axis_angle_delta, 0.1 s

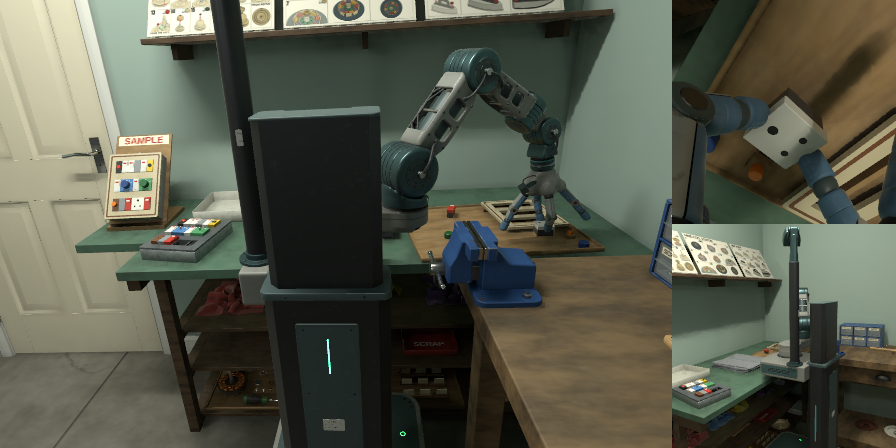R 254 -568 68, 0 -14 -99, 100 -5 1, 38, tips 0 -28 156, 108 0 150, 0 29 156, -108 0 151. Base. Camera -894 -99 539, 92 10 -37, 8 -100 -6

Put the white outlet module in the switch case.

position: 1.3 1.7 3.5; rotation: 0.02 0.01 1.00 3.1; gripper: 2.3; thumb: 0.0 2.4 -1.2; index: -0.7 0.0 0.4; middle: 0.0 -3.7 -2.2; ring: 0.3 0.0 0.2
